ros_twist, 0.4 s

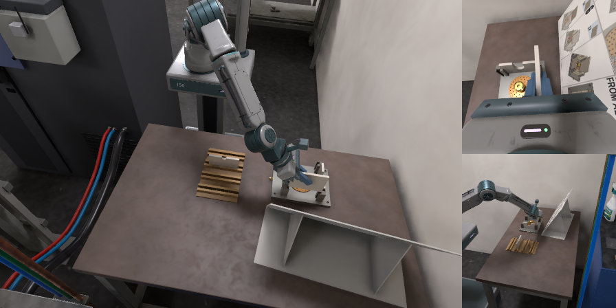R 587 468 934, -1 75 -66, 100 1 0, 8. Base. Camera 1125 285 1624, -65 -7 -76, -17 98 5

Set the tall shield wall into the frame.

twist: {linear: {x: -0.001, y: 0.000, z: -0.069}, angular: {x: 0.01, y: 0.00, z: 0.00}}
gripper: {position: 0.000}
cmd_vel: {linear: {x: 0.000, y: 0.000}, angular: {z: 0.000}}
